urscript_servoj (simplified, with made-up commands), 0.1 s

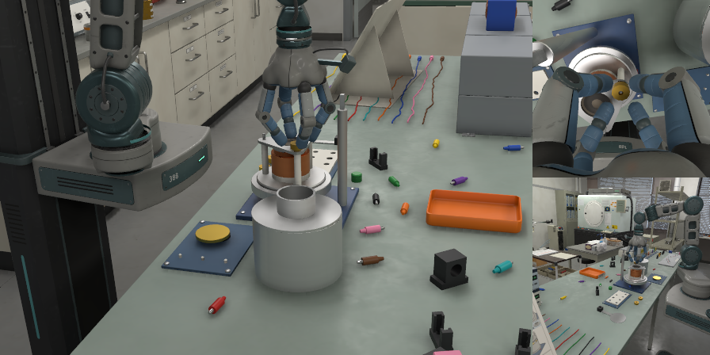R joints 56 -77 1 113 0 67 159, 447 -24 159, 0 0 -100, -74 -67 0, 35, tips 0 -27 157, 27 0 157, 0 27 157, -27 0 157. Torso joints 578. Base. Camera 904 -1099 567, -40 83 -39, 91 42 -4
servoj([0.9804, -1.3481, 0.0135, 1.9652, -0.0042, 1.1668, 2.7749])
rq_move(200)
set_thumb([0.000, -0.027, 0.157])
set_index([0.027, 0.000, 0.157])
set_middle([0.000, 0.027, 0.157])
set_ring([-0.027, 0.000, 0.157])
set_torso([0.578])
set_base([0.000, 0.000, 0.0000])

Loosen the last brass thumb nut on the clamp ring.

servoj([0.9808, -1.3550, 0.0179, 1.9966, 0.0072, 1.1235, 2.8321])
rq_move(199)
set_thumb([0.000, -0.027, 0.158])
set_base([0.000, 0.000, 0.0002])
